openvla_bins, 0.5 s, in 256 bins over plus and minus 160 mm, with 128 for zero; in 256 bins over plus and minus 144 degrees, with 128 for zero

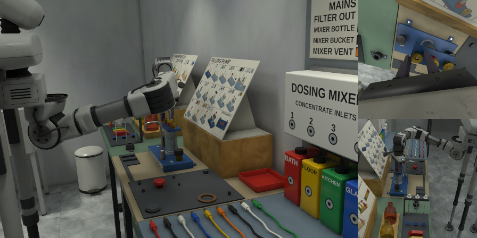R -50 -2 1444, 5 97 23, 76 11 -64, 36. Base. Camera 485, -5 -97 -23

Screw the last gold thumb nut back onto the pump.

128 128 128 128 117 125 0 128 128 128
